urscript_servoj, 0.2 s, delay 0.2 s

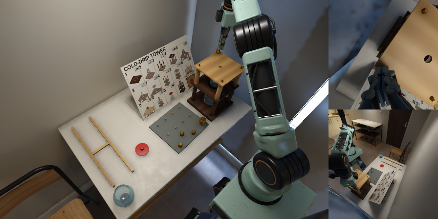R joints 17 44 -40 58 26 85 82, 520 -361 315, 0 -1 -100, -75 66 -1, 0. Torso joints 399. Base. Camera 79 401 914, 45 -41 -80, -67 -75 1
servoj([0.2944, 0.7734, -0.6947, 1.0188, 0.4623, 1.4819, 1.4231])
rq_move(255)
set_torso([0.399])
set_base([0.000, 0.000, 0.0000])

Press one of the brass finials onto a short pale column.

servoj([0.2613, 0.7899, -0.7152, 0.9944, 0.4254, 1.4939, 1.4553])
rq_move(181)
set_base([0.000, 0.000, -0.0005])
